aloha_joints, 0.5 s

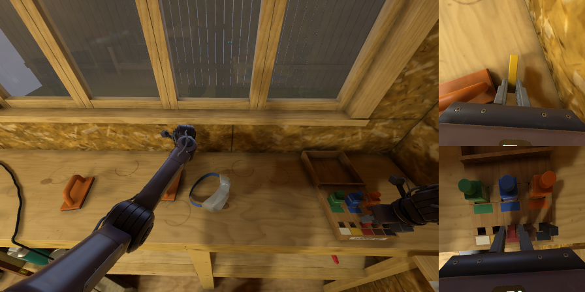R joints 76 100 -94 108 -57 -5 97, 387 -504 1073, 26 -1 -96, -2 -100 0, 24. L joints 47 -1 -27 47 29 -87 55, 683 189 1035, 17 30 -94, 90 -45 2, 15. Torso joints 929. Base. Head 0 43. Camera 140 -4 1645, 73 0 -69, 0 -100 0
[0.814, -0.019, -0.465, 0.822, 0.506, -1.519, 0.960, 0.14, 1.325, 1.753, -1.640, 1.883, -0.992, -0.090, 1.694, 0.22, 0.929, 0.000, 0.000, 0.000, -0.001, 0.751]

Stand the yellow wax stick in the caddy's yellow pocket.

[0.679, 0.182, -0.645, 1.351, 0.671, -1.681, 0.960, 0.12, 1.339, 1.768, -1.604, 1.900, -1.041, -0.080, 1.702, 0.22, 0.929, 0.000, 0.000, 0.000, -0.001, 0.751]
